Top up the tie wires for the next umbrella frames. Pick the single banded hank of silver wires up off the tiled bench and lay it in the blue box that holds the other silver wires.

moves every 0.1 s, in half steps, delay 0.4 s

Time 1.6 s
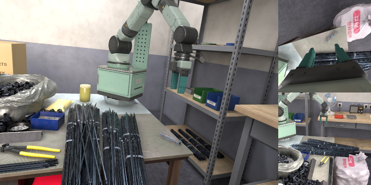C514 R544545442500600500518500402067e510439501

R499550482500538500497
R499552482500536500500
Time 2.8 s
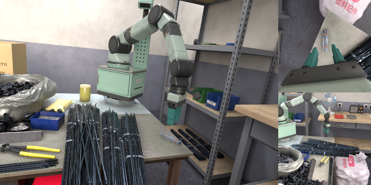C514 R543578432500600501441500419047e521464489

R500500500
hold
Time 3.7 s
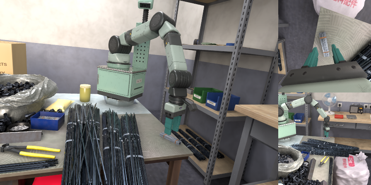C514 R543589431500600500429500429047e524472487

R500508500
hold
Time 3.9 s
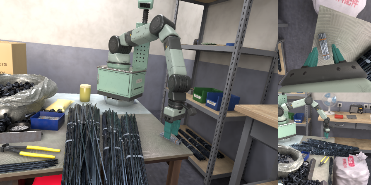C514 R543593431500600500429500429047e525475486

R500500500500500500460
R500498500500500500460
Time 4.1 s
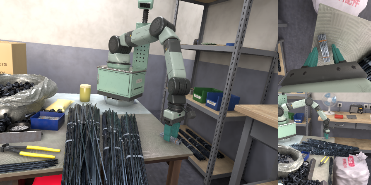C514 R543595431500600500429500429047e525478485

R500498500500500500460
hold
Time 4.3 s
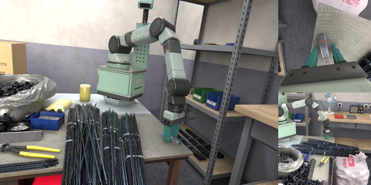C514 R543596431500600500429500429047e525478485

hold
hold
R500500500500500500467
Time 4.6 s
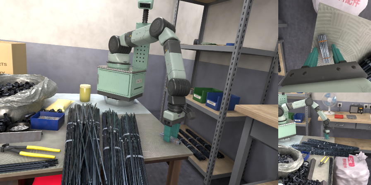C514 R543596431500600500429500429047e525478485

hold
hold
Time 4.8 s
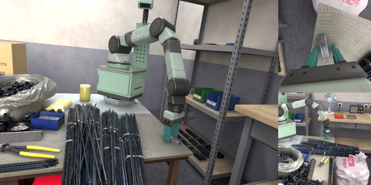C514 R543596431500600500429500429047e525478485

hold
hold
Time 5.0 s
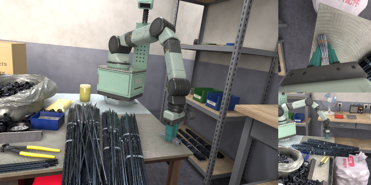C514 R543596431500600500429500429023e525478485

hold
R500478500
R498452501500498500500
R496424499500492500500
R489406499500488500500
R471402500502486499500
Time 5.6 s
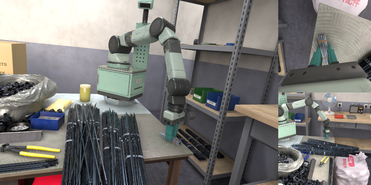C514 R543596431500600500429500429022e525478485

R446414501502484499500
R421436502500482500500
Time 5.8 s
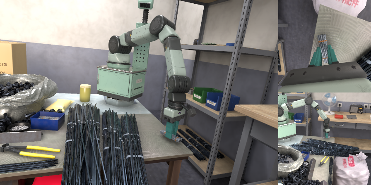C514 R543591431500600500430500429022e524475486

R405460503501482502500
R395480504501484502500
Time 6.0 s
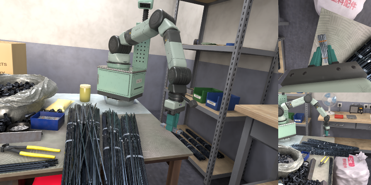C514 R542581431500600499433500426022e523467488

R393492504500484500500
R393498504500484500500
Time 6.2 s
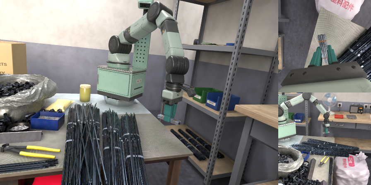C514 R536572431500600500438500422022e518459489

R390498503500482500500
R392500502500482500500
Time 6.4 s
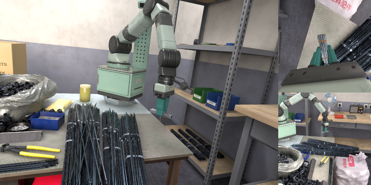C514 R526567431500600500443500418022e513452489

R392500502500484500500
R391500505502484501500
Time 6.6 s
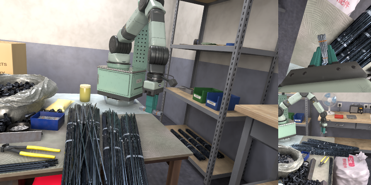C514 R515566432500600500448500415022e506449488

R391498505501484502500
R393500504500484500500e422492490
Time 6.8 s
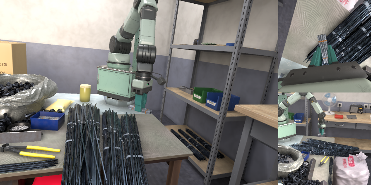C514 R503566432500600500454500411022e499446486

R390498503500484500500
R390498503500484500500
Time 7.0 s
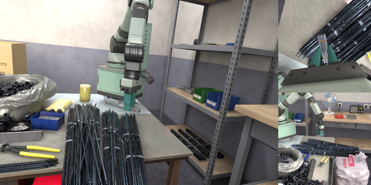C514 R492566433500600500459500409022e491445485

R392498502500482500500
R390500503500482500500
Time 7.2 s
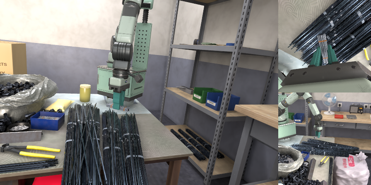C514 R480566433500600500465500406022e484444484

R393500504500484500500
R393500504500484500500
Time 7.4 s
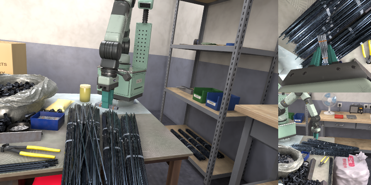C514 R468566433500600500471500404022e475443483

R390502503500484500500
R395510504500484500500
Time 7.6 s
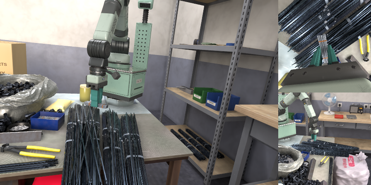C514 R457566434500600500477500403022e468443482

R397520503501484502500
R411534503501484502500
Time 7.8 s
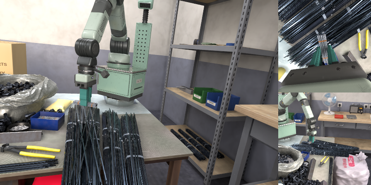C514 R445566434500600500483500401022e460443482

R428544502500486500500
R449546503498490501500
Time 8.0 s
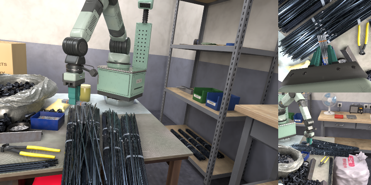C514 R433567434500600500490500401022e452445483

R467542501498494501500
R485524500
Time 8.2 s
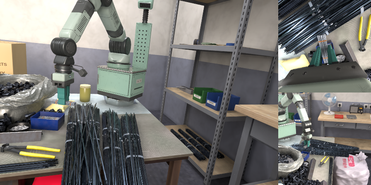C514 R422569435500600500496500400022e445448482

R496508499
hold
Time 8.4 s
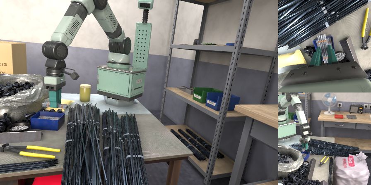C514 R414573435500600500501500400022e439452481

hold
R494508502
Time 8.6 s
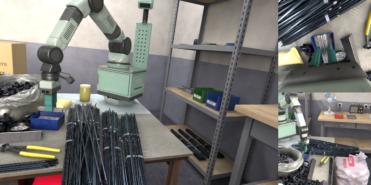C514 R410578435500600500504500400022e435456480

R489518505
R491524505
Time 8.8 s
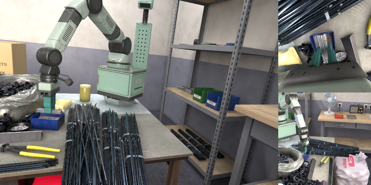C514 R410579435500600500504500400022e435457480

R496524501
R500522500
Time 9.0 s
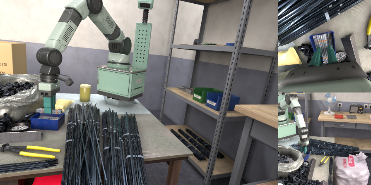C514 R410579435500600500504500400022e435457480

R500518500
R500514500
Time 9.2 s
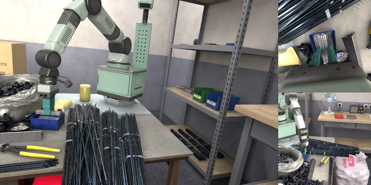C514 R408582436500600500504500400022e434458479

R500512500
hold
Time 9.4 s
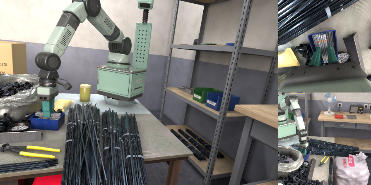C514 R408585436500600500504500400022e433460479

R499502498
hold
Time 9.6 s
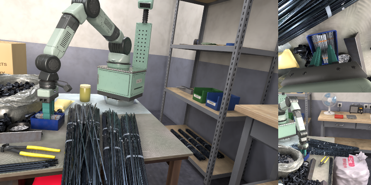C514 R408587436500600500504500400022e433462478

hold
hold
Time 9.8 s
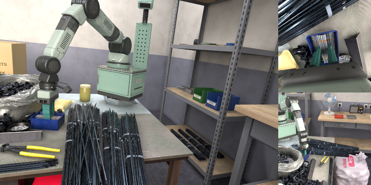C514 R408588436500600500504500400022e432463478

hold
R500500500500500500516
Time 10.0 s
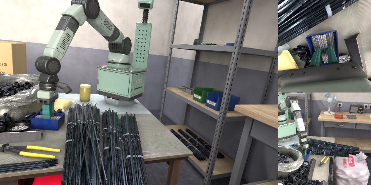C514 R408588436500600500504500400022e432463478

hold
hold
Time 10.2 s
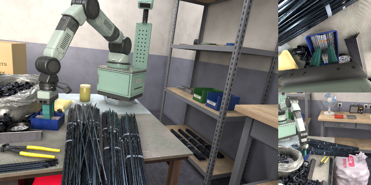C514 R408588436500600500504500400022e432463477

hold
hold
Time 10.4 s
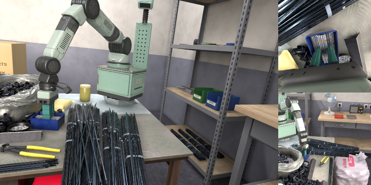C514 R408588436500600500504500400022e432463477

hold
hold
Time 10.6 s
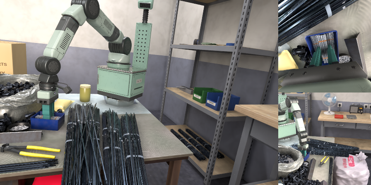C514 R408588436500600500504500400022e432463477

hold
R500496500
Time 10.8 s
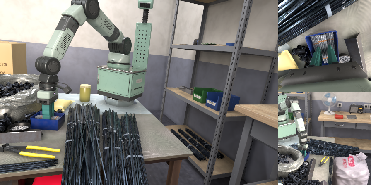C514 R408588436500600500504500400022e432463477

R500480500
R500462500
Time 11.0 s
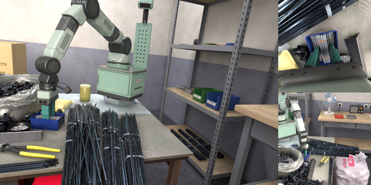C514 R408588436500600500504500400038e432463477

R500440500
R501428502502500499540
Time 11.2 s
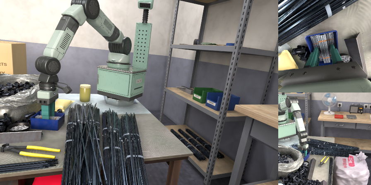C514 R408588436500600500504500400038e432463477

R500420500502500499540
R500424500500500500540e509452531
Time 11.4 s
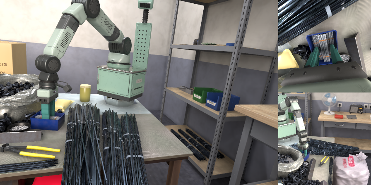C514 R408585436500600499504500400038e432462478

R500434500500500500539
R500446500
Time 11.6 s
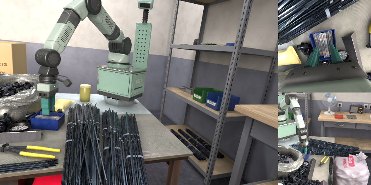C514 R408578436500600500504500400038e434458480

R502470499
hold
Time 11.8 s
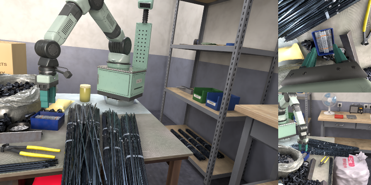C514 R408570436500600500504500400062e435452483

hold
R500500500
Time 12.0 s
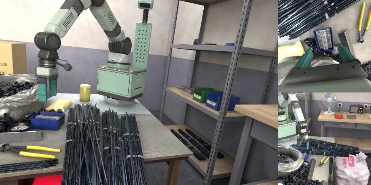C514 R408563436500600500504500400091e436447486

hold
hold
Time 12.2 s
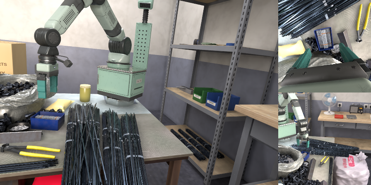C514 R408560436500600500504500400094e437445487

hold
hold
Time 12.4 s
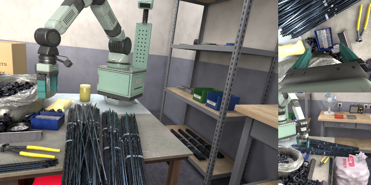C514 R408560436500600500504500400094e437445487

hold
hold
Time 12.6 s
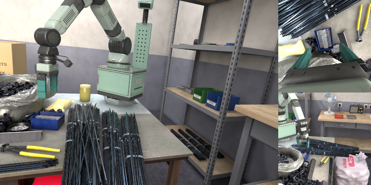C514 R408560436500600500504500400094e437445487

hold
hold
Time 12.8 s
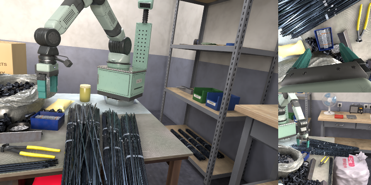C514 R408560436500600500504500400094e437445487

hold
hold
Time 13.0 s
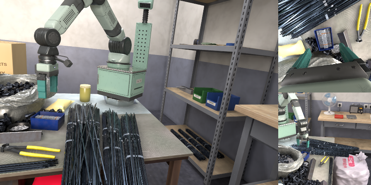C514 R408560436500600500504500400094e437445487

done
